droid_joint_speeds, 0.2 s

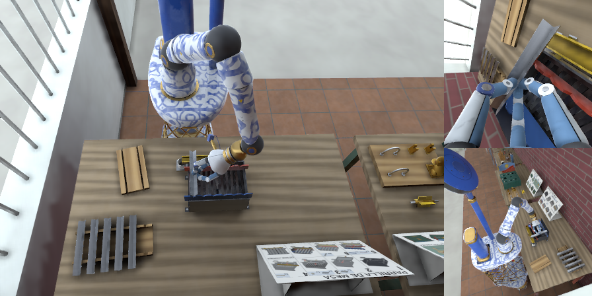R joints -36 42 -2 110 -45 64 -21, 444 64 152, 8 -73 -68, 7 68 -73, 0, tips 0 -9 146, 5 3 146, -5 3 146. Torso joints 561. Base. Camera 868 75 1114, -48 8 -87, 6 100 6

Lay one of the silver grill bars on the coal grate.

[0.06, 0.11, -0.01, -0.14, 0.01, 0.00, -0.07, 0.83, 0.000, 0.000, 0.000, 0.000, 0.000, 0.000, 0.000, 0.000, 0.000, 0.000, 0.000, 0.000, 0.00]
